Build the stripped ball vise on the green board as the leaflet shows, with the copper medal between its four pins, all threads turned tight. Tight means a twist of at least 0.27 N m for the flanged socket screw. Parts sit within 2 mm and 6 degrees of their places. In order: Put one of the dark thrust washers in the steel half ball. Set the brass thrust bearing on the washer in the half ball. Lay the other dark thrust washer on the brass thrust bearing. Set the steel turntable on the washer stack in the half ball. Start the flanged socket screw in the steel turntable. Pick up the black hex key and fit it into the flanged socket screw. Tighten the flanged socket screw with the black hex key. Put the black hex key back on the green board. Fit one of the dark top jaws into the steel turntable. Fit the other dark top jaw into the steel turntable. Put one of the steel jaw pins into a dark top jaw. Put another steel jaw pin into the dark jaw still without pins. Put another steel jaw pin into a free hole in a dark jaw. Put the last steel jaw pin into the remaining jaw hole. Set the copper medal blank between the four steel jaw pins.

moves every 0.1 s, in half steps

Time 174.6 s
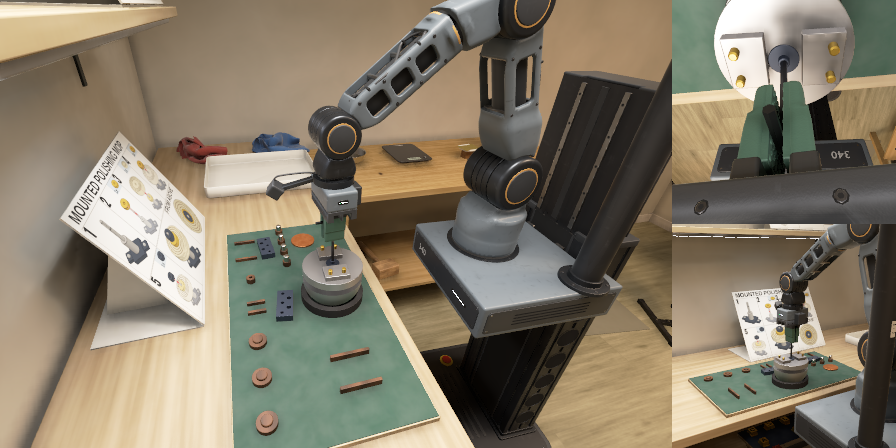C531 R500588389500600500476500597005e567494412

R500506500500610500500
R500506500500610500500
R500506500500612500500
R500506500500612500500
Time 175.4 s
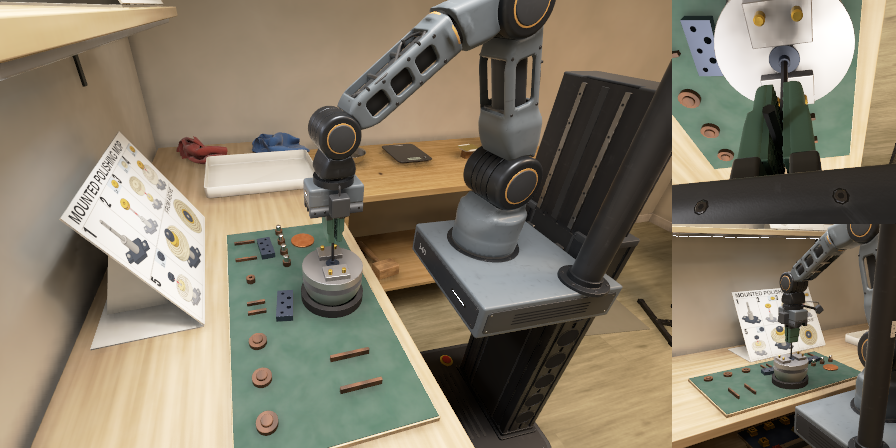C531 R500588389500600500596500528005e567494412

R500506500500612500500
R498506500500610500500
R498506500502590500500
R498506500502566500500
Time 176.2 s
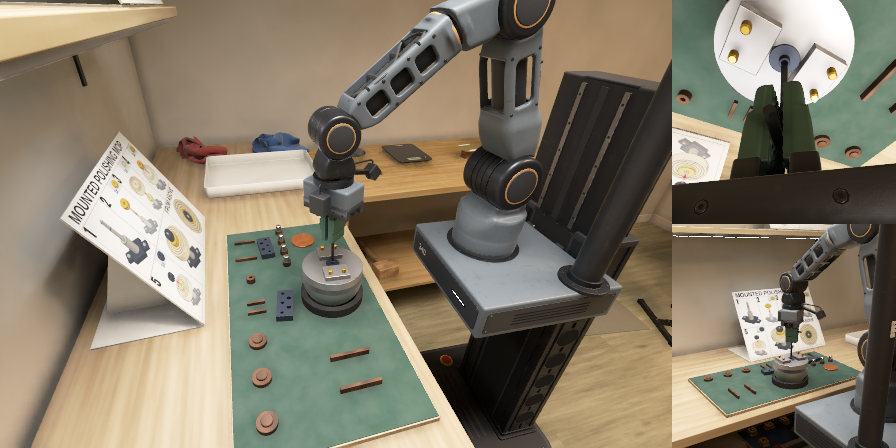C531 R500588389500600500580500440005e567494413

R500494500500474500500
R500498500500450500500
R500500500500424500500
R500500500498402500500
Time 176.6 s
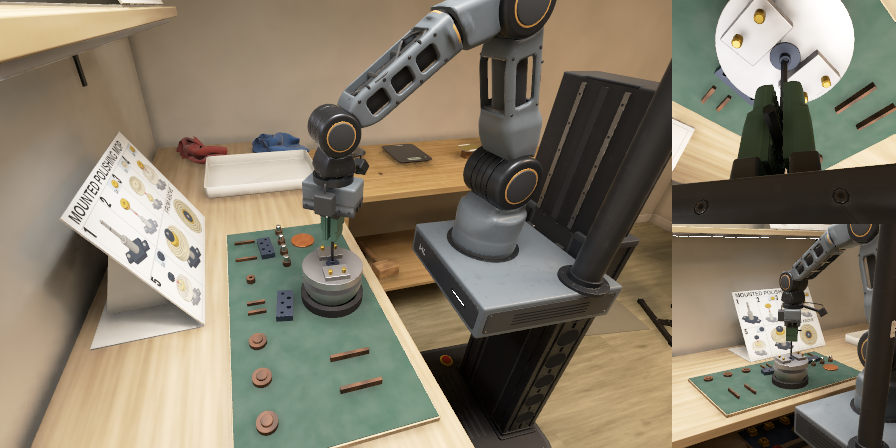C531 R500587389500600500596500472005e567494413

R500500500498396500500
R500500500498394500500
R500500500500394500500
R500500500500392500500
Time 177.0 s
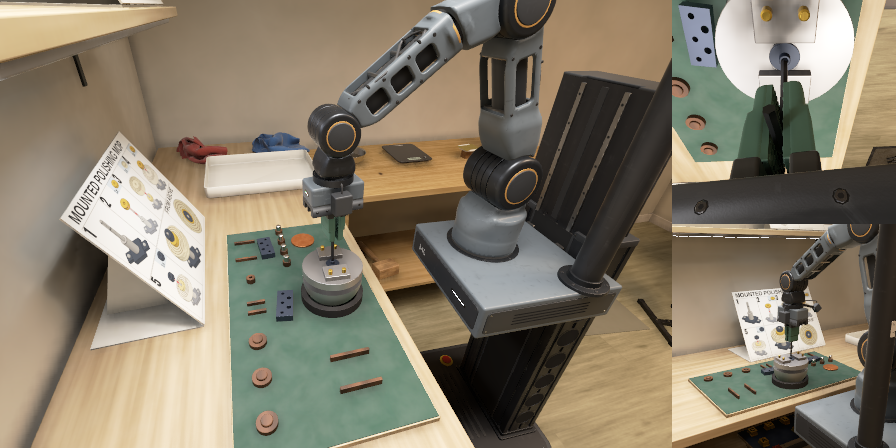C531 R500587389500600500587500548005e568494413

R500500500500392500500
R500500500498394500500
R500500500498394500500
R500500500500392500500
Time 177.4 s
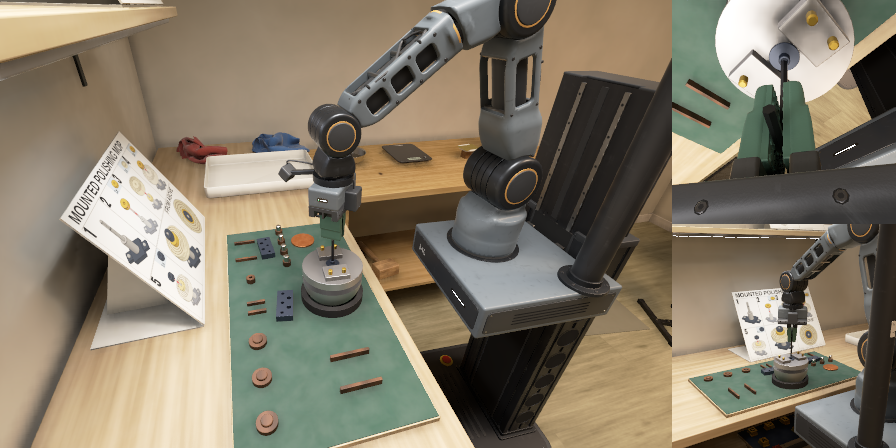C531 R500587389500600500526500597005e568494413

R500500500500392500500
R500500500500394500500
R500500500498392500500
R500500500498394500500
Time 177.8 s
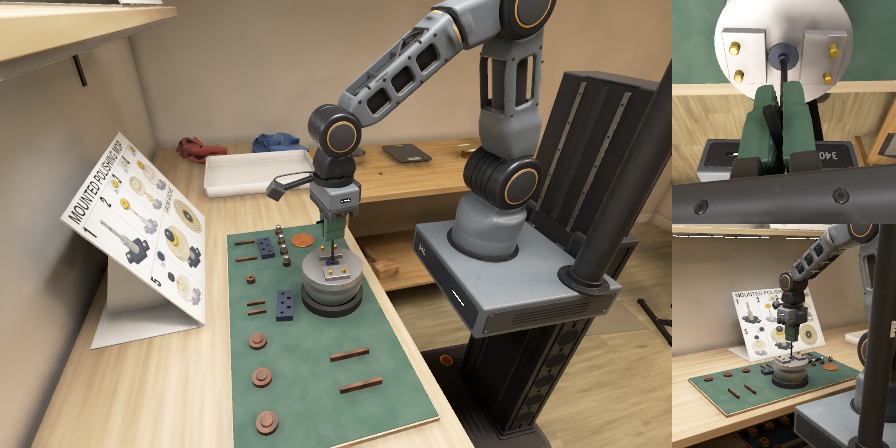C531 R500587389500600500449500586005e568494413

R500500500500392500500
R500500500500392500500
R500500500500394500500
R500500500498394500500
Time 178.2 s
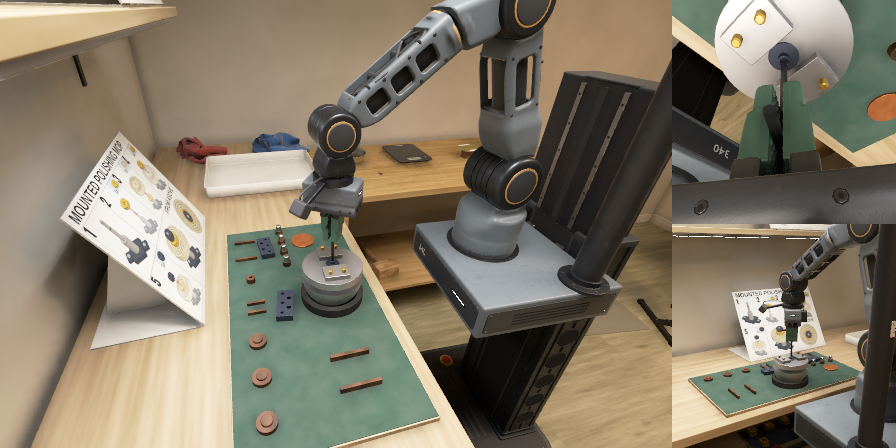C531 R500587389500600500403500523005e567494413

R500500500498394500500
R500500502500392500500
R500500502500394502500
R500500500498392500500
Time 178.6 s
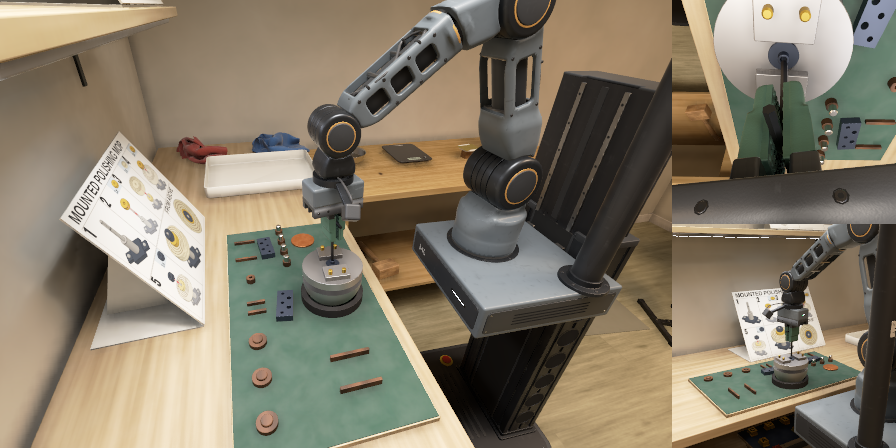C531 R500587389500600500416500446005e568494413

R500498500498392500500
R500500500500396500500
R500500500500412502500
R500500500500434500500
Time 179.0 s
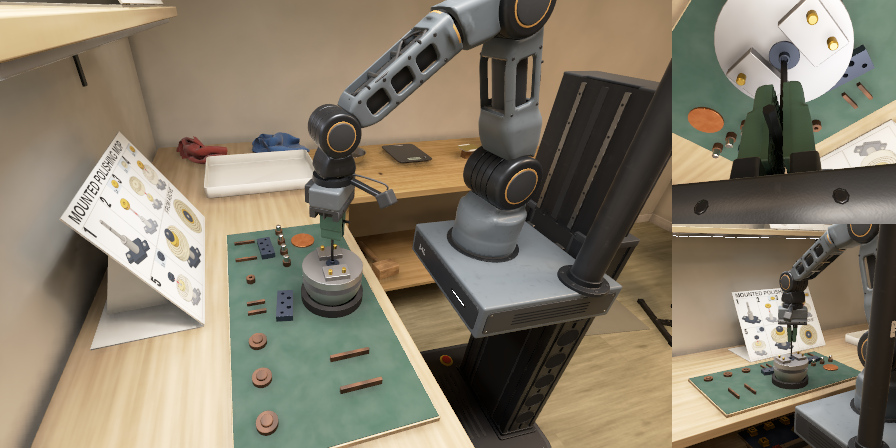C531 R500587389500600500474500403005e568494413

R500500500500464500500
R500500500
hold
hold
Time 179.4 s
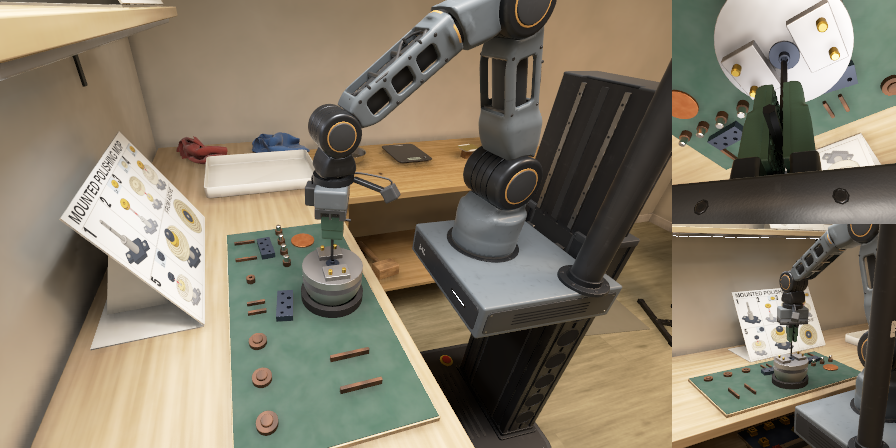C531 R500587389500600500489500401005e568494413

R500502500498500500500
R502502500498498500500
R502504500
R500504500
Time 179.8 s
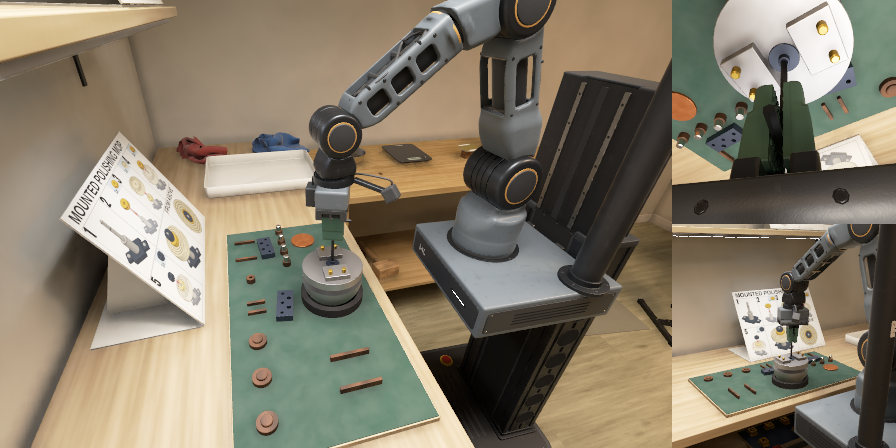C531 R501588389500600499490499400005e568494413

R500506500
R500504500500504500500
R498504500500524500500
R498504500500548500500
